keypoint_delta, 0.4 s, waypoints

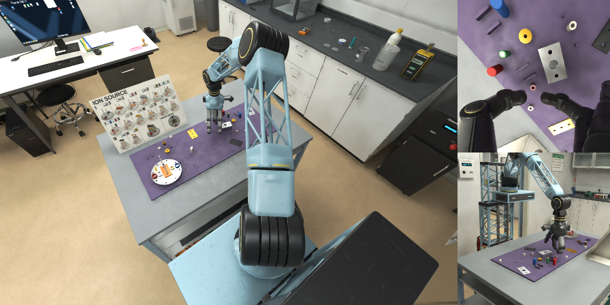R -75 859 913, 0 100 0, -3 0 -100, 23, tips 0 -24 158, 30 124 157, 0 22 160, -30 124 157. Base. Camera 913, 0 80 61, 100 0 0

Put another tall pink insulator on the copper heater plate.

R500500500518499500478499501t500501499m500500501r500500500 B500500500
